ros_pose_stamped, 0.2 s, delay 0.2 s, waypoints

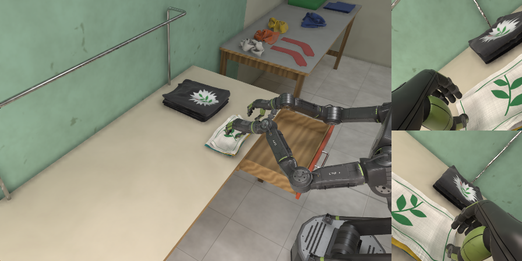R 697 -46 895, 29 0 -96, 96 0 29, 27, tips 15 26 124, 21 68 125, 4 68 125, -13 69 122, -28 71 109. L 710 161 906, 40 -1 -92, -92 1 -40, 29, tips 15 -25 124, 21 -68 126, 4 -68 125, -12 -68 121, -28 -71 109. Base. Camera 205 1360 1968, 40 -66 -63, -84 -54 3
right_pose: {position: {x: 0.6970, y: -0.0460, z: 0.8954}, orientation: {x: 0.698, y: 0.701, z: 0.104, w: 0.105}}
right_gripper: {position: 0.0273}
right_thumb: {thumb_x: 0.0147, thumb_y: 0.0257, thumb_z: 0.1242}
right_index: {index_x: 0.0212, index_y: 0.0681, index_z: 0.1255}
right_middle: {middle_x: 0.0042, middle_y: 0.0678, middle_z: 0.1255}
right_ring: {ring_x: -0.0126, ring_y: 0.0691, ring_z: 0.1217}
right_little: {little_x: -0.0278, little_y: 0.0713, little_z: 0.1090}
left_pose: {position: {x: 0.7102, y: 0.1608, z: 0.9062}, orientation: {x: -0.690, y: 0.695, z: -0.145, w: 0.142}}
left_gripper: {position: 0.0286}
left_thumb: {thumb_x: 0.0153, thumb_y: -0.0248, thumb_z: 0.1243}
left_index: {index_x: 0.0208, index_y: -0.0683, index_z: 0.1257}
left_middle: {middle_x: 0.0038, middle_y: -0.0684, middle_z: 0.1253}
left_ring: {ring_x: -0.0124, ring_y: -0.0685, ring_z: 0.1212}
left_little: {little_x: -0.0279, little_y: -0.0708, little_z: 0.1093}
base: {forward: 0.0000, left: 0.0000, turn_left: 0.000}

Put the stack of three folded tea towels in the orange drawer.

right_pose: {position: {x: 0.7500, y: -0.0355, z: 0.8733}, orientation: {x: 0.698, y: 0.700, z: 0.105, w: 0.105}}
right_gripper: {position: 0.0281}
right_thumb: {thumb_x: 0.0148, thumb_y: 0.0250, thumb_z: 0.1243}
right_index: {index_x: 0.0212, index_y: 0.0684, index_z: 0.1255}
right_middle: {middle_x: 0.0042, middle_y: 0.0672, middle_z: 0.1250}
right_ring: {ring_x: -0.0126, ring_y: 0.0693, ring_z: 0.1218}
right_little: {little_x: -0.0278, little_y: 0.0710, little_z: 0.1092}
left_pose: {position: {x: 0.7527, y: 0.1651, z: 0.8778}, orientation: {x: -0.698, y: 0.697, z: -0.118, w: 0.116}}
left_gripper: {position: 0.0288}
left_thumb: {thumb_x: 0.0153, thumb_y: -0.0249, thumb_z: 0.1243}
left_middle: {middle_x: 0.0035, middle_y: -0.0695, middle_z: 0.1248}
left_ring: {ring_x: -0.0124, ring_y: -0.0685, ring_z: 0.1211}
left_little: {little_x: -0.0278, little_y: -0.0709, little_z: 0.1092}
base: {forward: 0.0007, left: 0.0004, turn_left: 0.000}
